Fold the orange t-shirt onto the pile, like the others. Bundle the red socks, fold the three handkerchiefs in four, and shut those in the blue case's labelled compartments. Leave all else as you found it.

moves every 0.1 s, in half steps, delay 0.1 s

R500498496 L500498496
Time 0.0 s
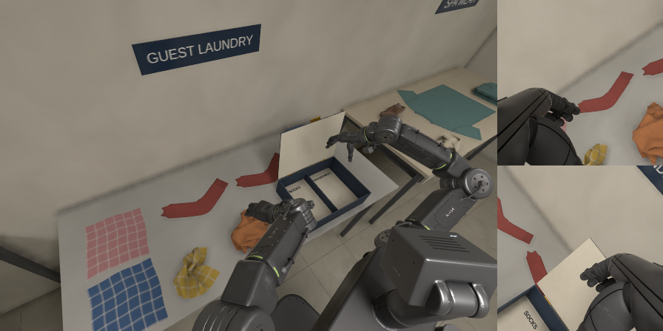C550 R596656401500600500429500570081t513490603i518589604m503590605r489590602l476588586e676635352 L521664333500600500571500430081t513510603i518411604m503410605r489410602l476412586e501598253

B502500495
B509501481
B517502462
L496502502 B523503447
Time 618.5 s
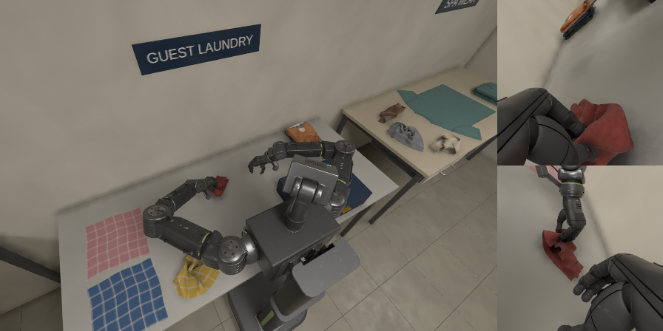C550 R522737438500600500401500516037t513515605i518564605m503564605r489565602l477566592e620687431 L465766429505599511443512419002t514472605i518456606m502457606r490462601l476460592e427691344

L516478528472494525500m502514492e551442580
Re497504501 L517482531470494524500
L517486531470496524500
L519490532470496524500r500502499
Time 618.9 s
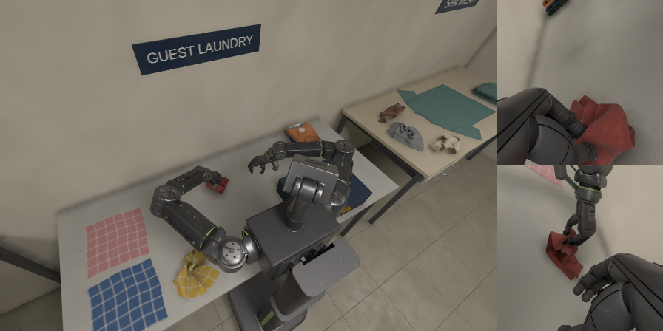C550 R523737438500600500401500516037t513515605i518564605m503564605r489565602l477566592e620687431 L467763434488599490446485417002t514472605i519456606m503457606r491462601l476460592e438679360

L517492531470496524500
L518498529470496524500
L517502526468496523500e574530564
L515506525468498523500e575542558
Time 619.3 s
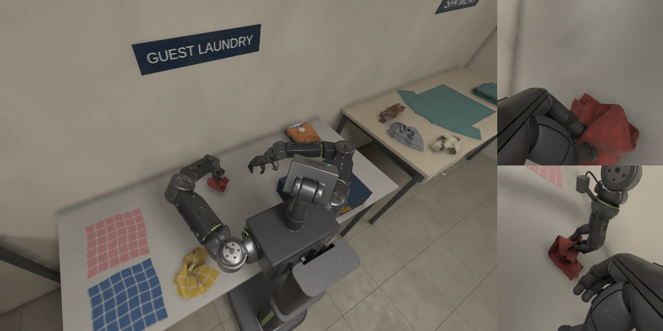C550 R523737438500600500401500516037t513515605i518564605m503564605r489565602l477566592e620687431 L469762439476594474451465420002t514472605i519456606m503457606r490463600l476460592e447679369

L515514522468498523500r501502499e585556554
L514520520471498522500
L513524514480500518500
L508522509489500512500
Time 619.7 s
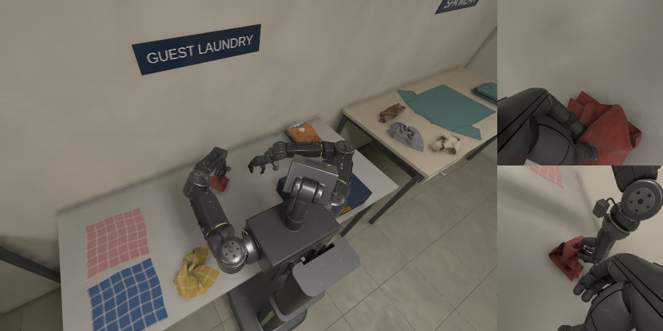C550 R523737438500600500401500516037t513515605i518564605m503564605r489565602l477566592e620688430 L471763443464583456459444428002t514472605i519456606m503458606r491463600l476460592e461687378

L503516502496502507500
Lr500501499
hold
hold
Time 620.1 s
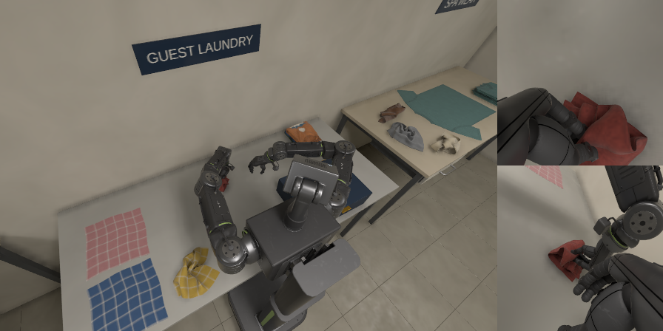C550 R523737438500600500401500516037t513515605i518564605m503564605r489565602l477566592e620688431 L472766444460578452461438432002t514472605i519456606m503458606r491463600l476460592e468691381

hold
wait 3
L502500501503500499500
L504500505505500499500e501516498
L507502511509500496500e501520498
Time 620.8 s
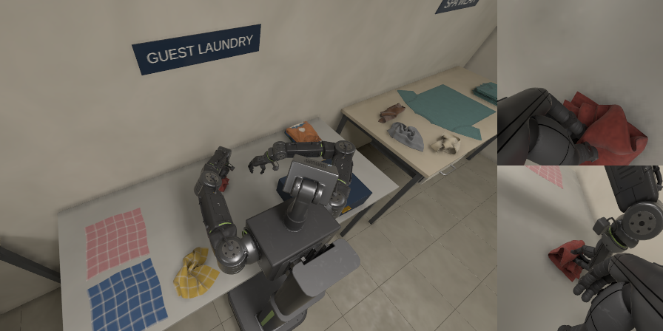C550 R523737438500600500401500516037t513515605i518564605m503564605r489565602l477566592e620688431 L472767444460578453461439431002t514472605i519456606m503458606r491463600l476460592e468692381

L508504514511500493500e499522497
L509506517514500492500e502518501
L511506518514500492500e503518499
L508504514510500494500e505518499
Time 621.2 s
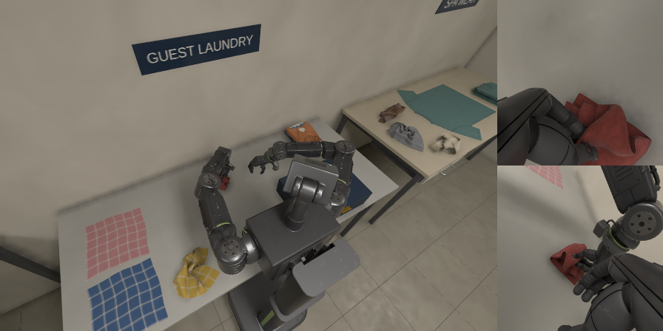C550 R523737438500600500401500516037t513515605i518564605m503564605r489565602l477566592e620687431 L474767447462582458459444428002t514472605i519456606m503458606r491463600l476460592e468694381

L507502511509500496500e504516500
L504502505
hold
hold
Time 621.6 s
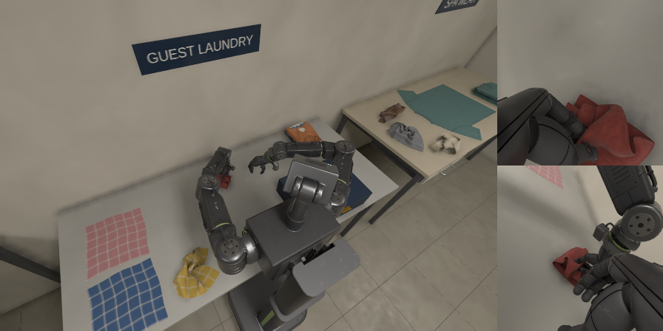C550 R523737438500600500401500516037t513515605i518564605m503564605r489565602l477566592e620687431 L476768450465586462458450425002t514472605i519456606m503458606r491463600l476460592e468696380

hold
L500496500503500499500
L502494504504500498500t504463479i497521489m501507495r499496501l499495501
L505492507507500495500t500486494i499499499m500492499r498484502l498487501
L507490511508500493500t499509499i499484500m500482500r499475502l499478501
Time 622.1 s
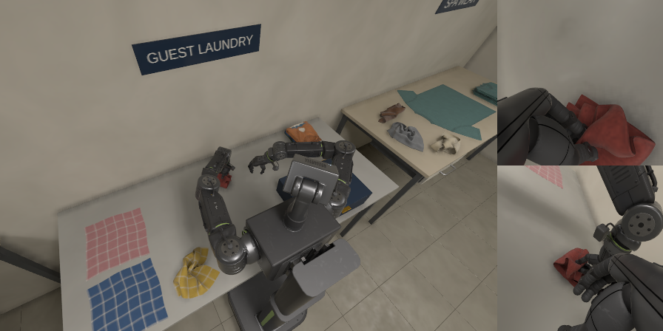C550 R523737438500600500401500516037t513515605i518564605m503564605r489565602l477566592e620687431 L476768451466587464457452424004t514471605i518454607m504455606r490458601l475456593e468696380

L509486517511500493500t499515500i499482500m499486499l501480500
L511480518514498492500t499519500i499483497m499484499l502487499
L511472518517500491500t499512500i500491498m500492499r500495500l501494499
L508468514518500492500t500503500i500498499m500496500l501497499
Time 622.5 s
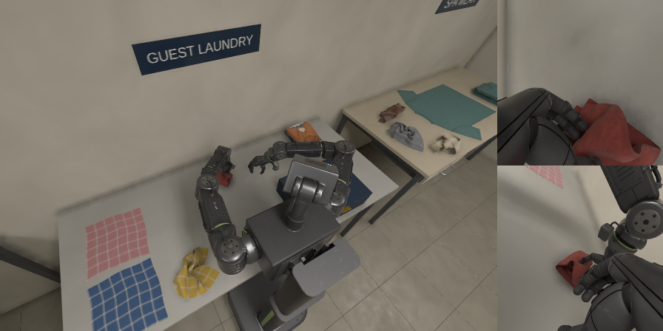C550 R523737438500600500401500516037t513515605i518564605m503564605r489565602l477566592e620687430 L478765455470591471455460420038t513486604i517436605m503436605r490437602l476436592e466695380

L505476507513500494500
Lt500498501m500501501
L501494498
Lt500499500
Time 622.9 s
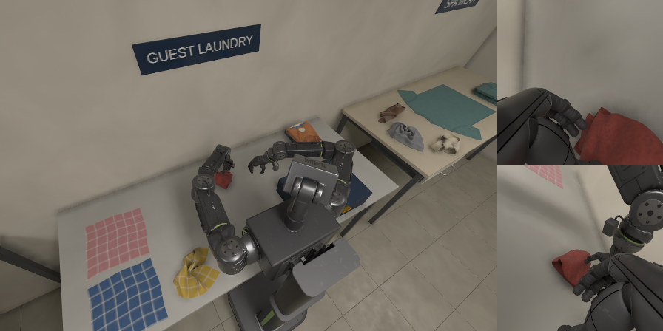C550 R523737438500600500401500516037t513515605i518564605m503564605r489565602l477566592e620687430 L479762457473593476454465418036t513485605i517436605m503436605r489436602l477435592e464694379

hold
hold
L499484495505500496500
L497468494509498492500
L494454487517498487500
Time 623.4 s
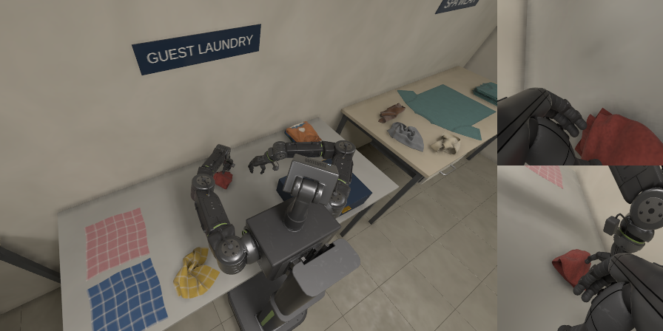C550 R523737438500600500401500516037t513515605i518564605m503564605r489565602l477566592e620687430 L479760457475594478454468417036t513485604i517436605m503436605r489436602l477435592e461692378

L490450481520496482500
L486450469517496482500
L481452457513494485500e431470451
L477458445510492487500
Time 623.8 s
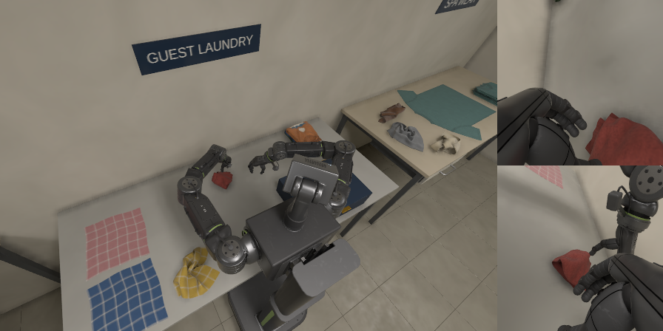C550 R523737438500600500401500516037t513515605i518564605m503564605r489565602l477566592e620687430 L477752453484598488453482413036t513485604i517436605m503436605r489436602l477435592e448688370

L474462437509490489500
L474464434508492491500
L474466434508492491500
L473466436508492491500
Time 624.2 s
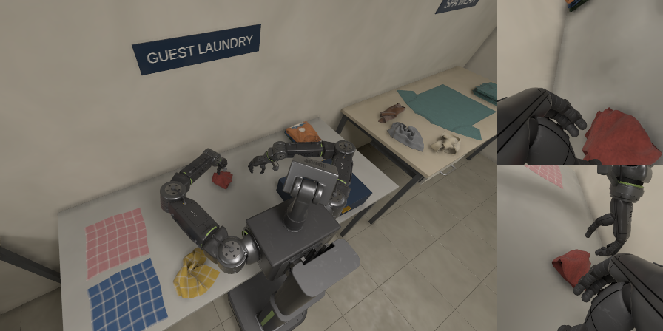C550 R523737438500600500401500516037t513515605i518564605m503564605r489565602l477566592e620688430 L473745443491599493457490410036t513485604i517436605m503436605r489436602l477435592e437683358

L471468435506492490500
L472468437507492488500
L474470441506492490500
L477472448507492492500e471486442
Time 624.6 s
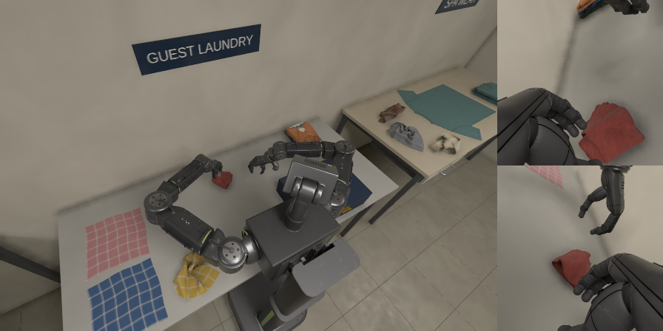C550 R523737438500600500401500516037t513515605i518564605m503564605r489565602l477566592e620688430 L468740432497600498461497408036t513485604i517436605m503436605r489436602l477435592e428681346

L482478455504494493500
L489484471
hold
hold
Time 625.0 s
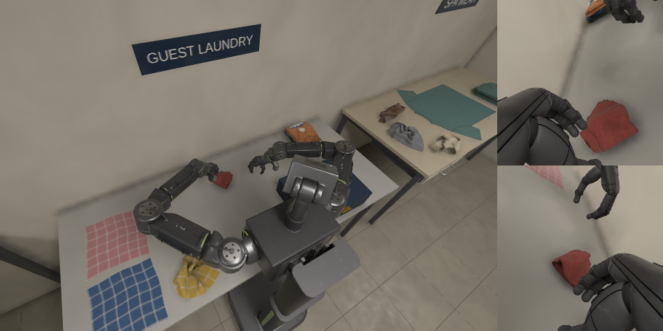C550 R523737438500600500401500516037t513515605i518564605m503564605r489565602l477566592e620687430 L466737427500600500464500407036t513485604i517436605m503436605r489436602l477435592e425679339

hold
hold
hold
R501494498 L499496497
R501482498e497486501 L501484498e501486503
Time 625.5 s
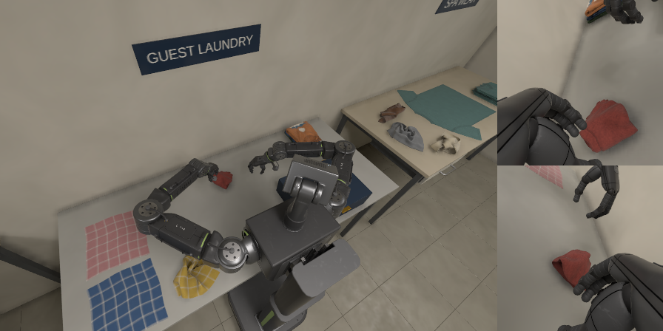C550 R523737438500600500401500516037t513515605i518564605m503564605r489565602l477566592e620687431 L466737427500600499464500407036t513485604i517436605m503436605r489436602l477435592e425679339

R501466498e497468501 L501466498e501468503
R499448497e497452501 L502448497e501450503
R500436496e497444501 L502436497e500444500
R500432496e497440501 L500432496e500442500
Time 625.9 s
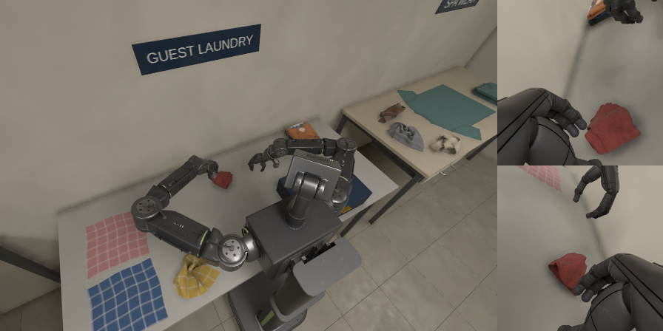C550 R522729438500600500401500516037t513515605i518564605m503564605r489565602l477566592e620680430 L466729426500600499464500407036t513485604i517436605m503436605r489436602l477435592e425672339

R501436498e497442501 L501434498e499442502
R501440498e497442501 L501440498e501444503
R501448498e497446501 L501448498e501446503
R501460498e496454502 L501462498e500456504
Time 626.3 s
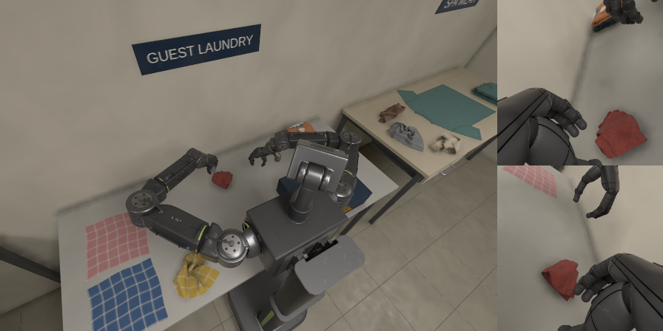C550 R523718438500600500401500516037t513515605i518564605m503564605r489565602l477566592e620670430 L466718427500600500464500407036t513485604i517436605m503436605r489436602l477435592e425662339

L499478497e501474503
hold
hold
L501498498
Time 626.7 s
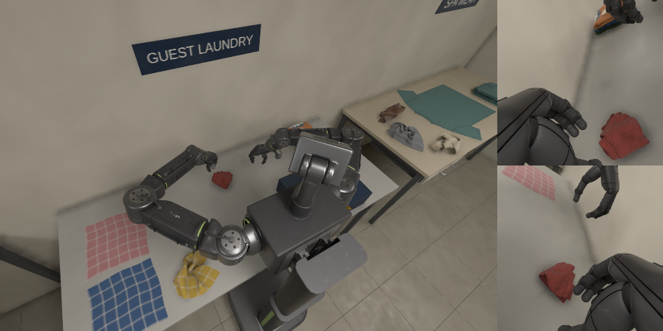C550 R523716438500600500401500516037t513515605i518564605m503564605r489565602l477566592e620667430 L466716426500600499464500407036t513485604i517436605m503436605r489436602l477435592e425658339

hold
hold
B499501500
B492504500
B481509500
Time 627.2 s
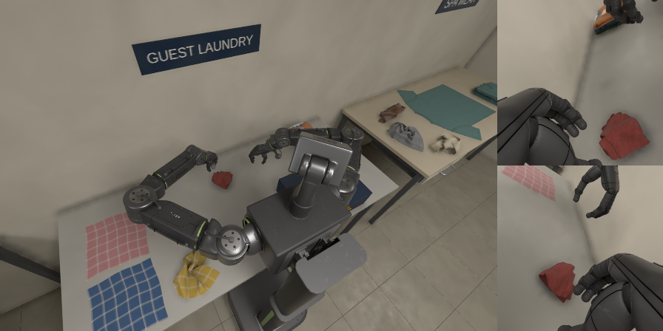C550 R523716438500600500401500516037t513515605i518564605m503564605r489565602l477566592e620667430 L466716426500600499464500407036t513485604i517436605m503436605r489436602l477435592e425658339

B468515499
B457520499
B448524499
B444526500
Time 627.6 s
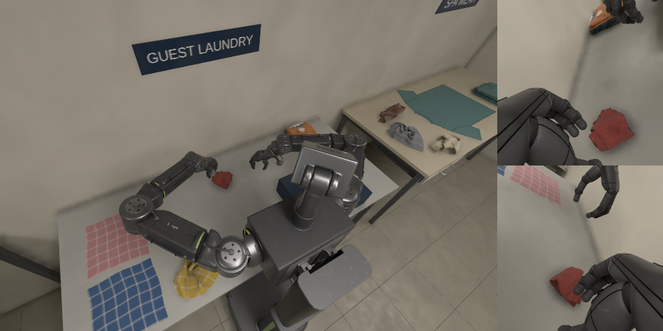C550 R524716425500600500401500516037t513515605i518564605m503564605r489565602l477566592e622666417 L467716414500600499464499407036t513485604i517436605m503436605r489436602l477435592e426658325

B442527499
B444526499
B450523499
B458519500
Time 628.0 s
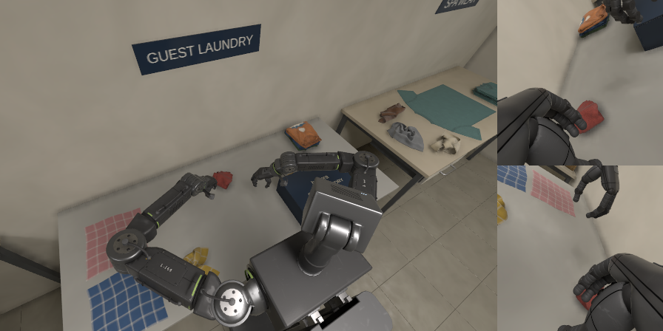C550 R526716398500600500401500516037t513515605i518564605m503564605r489565602l477566592e623667391 L469715387500600500463500407036t513485604i517436605m503436605r489436602l477435592e428658300

R501500503 B468515500
B481509500
hold
hold
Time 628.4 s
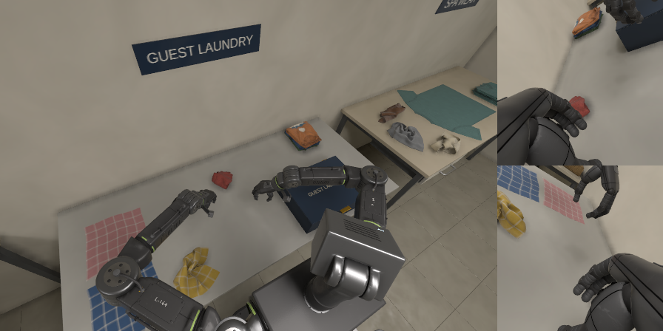C550 R526715382500600501401500516037t513515605i518564605m503564605r489565602l477566592e624667376 L470715371500600500463500407036t513485604i517436605m503436605r489436602l477435592e429658285

hold
hold
hold
hold
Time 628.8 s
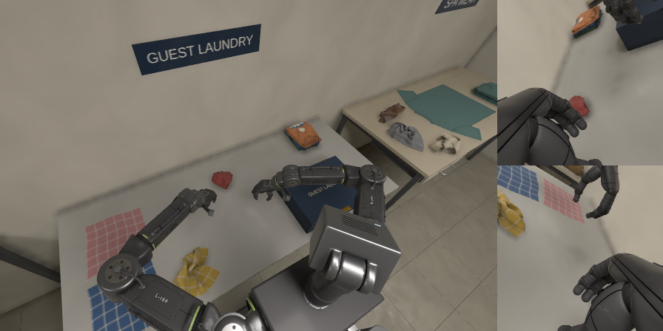C550 R527716384500600500401500516037t513515605i518564605m503564605r489565602l477566592e624666376 L470716373500600499463499407036t513485604i517436605m503436605r489436602l477435592e429658285

hold
hold
hold
hold
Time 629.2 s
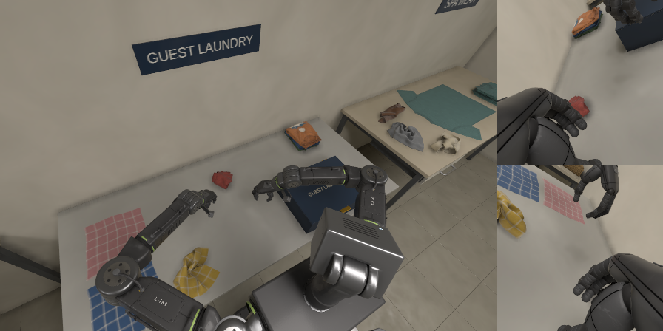C550 R526716383500600500401500516037t513515605i518564605m503564605r489565602l477566592e624667376 L470716372500600499463500407036t513485604i517436605m503436605r489436602l477435592e429658285

hold
hold
R522500506501502503500 L494498490
R546502517502506504500 L488500484
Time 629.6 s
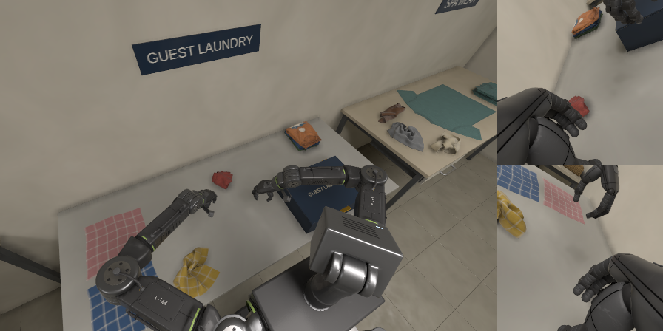C550 R527716383500600500401500516037t513515605i518564605m503564605r489565602l477566592e624666376 L470715372500600500463500407036t513485604i517436605m503436605r489436602l477435592e429658285

R571504529503510506500 L484500477
R585504533504514509500 L481498473497502501500
R595506536504516509500 L477498468
R600506539504516509500 L475498467
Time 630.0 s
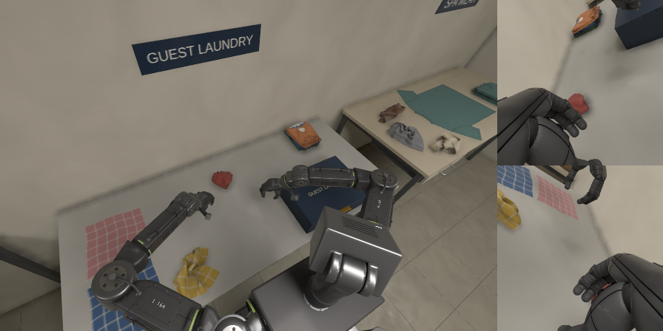C550 R537716388496600502402496521037t513515605i518564605m503564605r489565602l477566592e635667370 L467716369500600499463499407036t513485604i517436605m503436605r489436602l477435592e427658281

R600508542504516509500 L472500468499500502500
R602506543504516509500 L472500468496500502500
R602506543504518509500 L473500466
R605506542504518509500 L473498466497502501500
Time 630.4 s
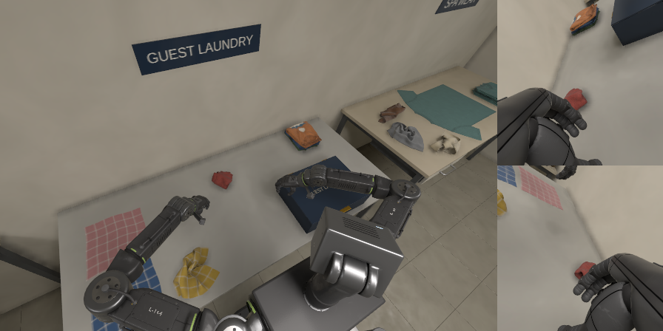C550 R556718396490599505406488532037t513515605i518564605m503564605r489565602l477566592e651665355 L462716363499600498463497407036t513485604i517436605m503436605r489436602l477435592e425659274

R603506541504518509500 L473498466
R603506541504516509500 L473498466497502501500
R603506541506516510500 L472500465
R602508543506516510500 L471500467
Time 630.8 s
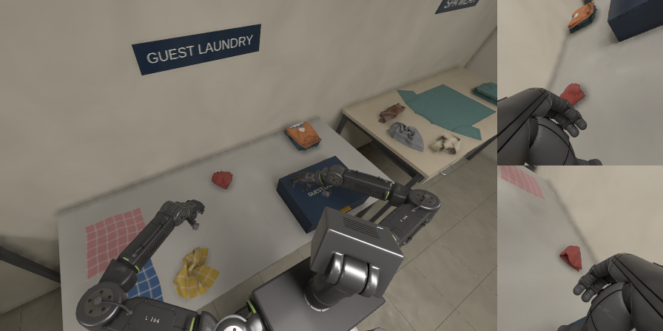C550 R575719404484598509411482541037t513515605i518564605m503564605r489565602l477566592e659663344 L457715357499600497462496408036t513485604i517436605m503436605r489436602l477435592e424660267

R602508543504518509500 L472500468497500501500
R603506541504516509500e519502463 L472498468e495496472
R602506539504516509500 L473498466496502502500e497494468
R602508536506516510500 L472500465e498496471
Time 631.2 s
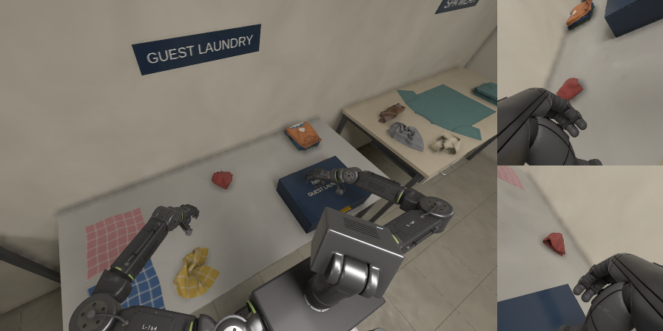C550 R590720411480597513416476548037t513515605i518564605m503564605r489565602l477566592e662662338 L452716353498600495462495408036t513485604i517436605m503436605r489436602l477435592e423660263

R598510527506516513500 L469500461
R593510515507516516500 L468500460497502501500
R588512496508514523500 L463502456496502502500
R585514480511512529500e516548440 L460502454496502502500
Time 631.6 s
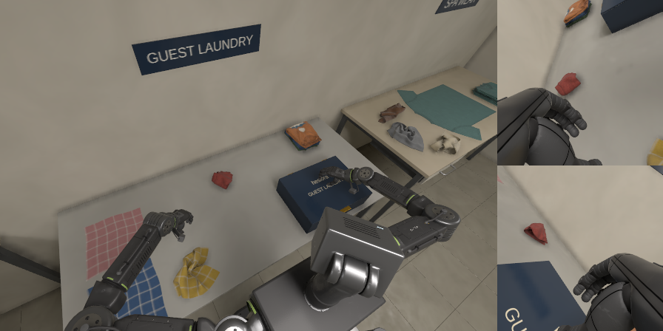C550 R608722416473595518423468555037t513515605i518564605m503564605r489565602l477566592e664664332 L447716347497600494461494408036t513485604i517436605m503436605r489436602l477435592e423660256

R579516467512510535500e514578425 L457504450495502501500
R574518460515510539500e505600415 L456504449495502501500
R571520453514508540500e493608420 L456504449495502501500
R569520452512508539500e480612426 L456504449
